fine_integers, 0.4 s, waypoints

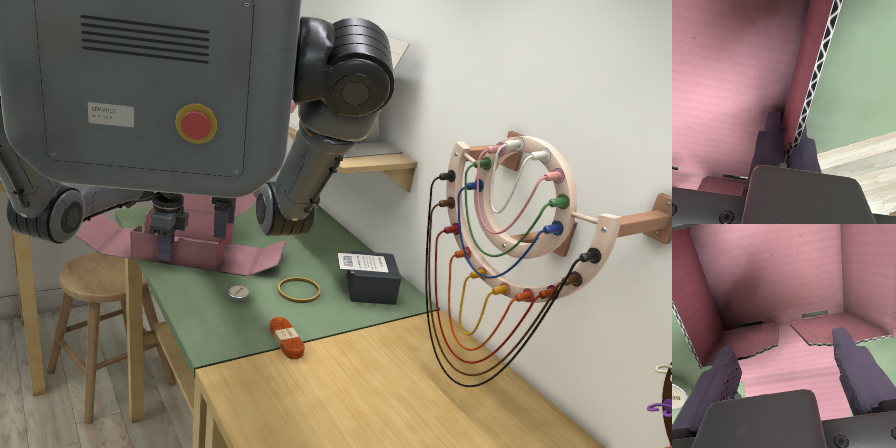R 544 -49 90, 0 2 -100, 99 -14 0, 77. L 489 82 26, 1 3 -100, -99 14 0, 7. Base. Camera -748 -139 722, 90 -13 -42, -8 -99 13
54414,-4864,8964,-23603,-20464,-251,7699,48908,8216,2644,-20438,23504,359,702,0,0,0

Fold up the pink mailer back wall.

54038,-5248,7590,-23578,-20233,66,3909,48989,8162,2628,-20663,23296,351,0,12,-20,-1
